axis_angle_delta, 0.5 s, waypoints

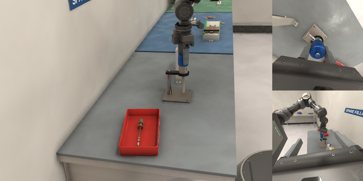R 396 -176 444, 21 97 -15, 96 -16 24, 110. L 541 192 176, 0 0 -100, -46 89 0, 43. Camera 437 1433 662, 22 -87 -45, -97 -22 -6

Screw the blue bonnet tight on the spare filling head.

right position: 0.0 -0.1 -0.1
left position: -0.1 0.0 0.1; rotation: 0.00 0.00 1.00 34.9; gripper: 5.8
